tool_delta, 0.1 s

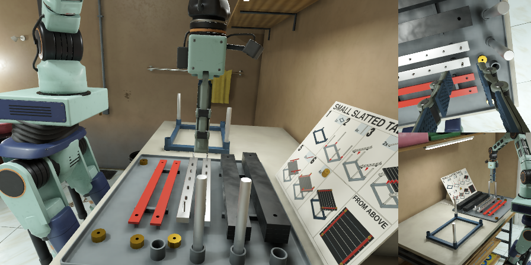R 12 142 454, -1 100 1, -2 1 -100, 42. Base. Camera 362, 1 28 96, 100 -5 0

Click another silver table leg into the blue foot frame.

R503550500499501500500 B500500500
